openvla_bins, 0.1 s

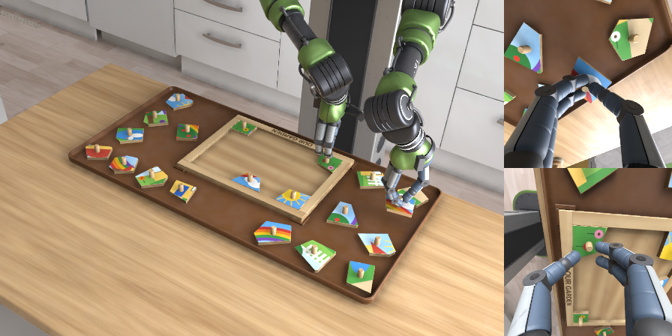R 180 -49 1555, -5 82 58, -39 51 -76, 21, tips 0 -19 145, 12 18 146, -12 18 147. L 321 61 1396, -4 79 61, 97 -10 20, 1, tips 0 9 146, 12 -7 147, -12 -9 147. Base. Camera 963, 4 -79 -61

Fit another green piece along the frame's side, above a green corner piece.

114 123 132 120 127 122 43 128 128 128 128 128 128 128 128 128 119 125 130 122 112 119 0 128 128 128 128 128 128 128 128 128 128 128 128
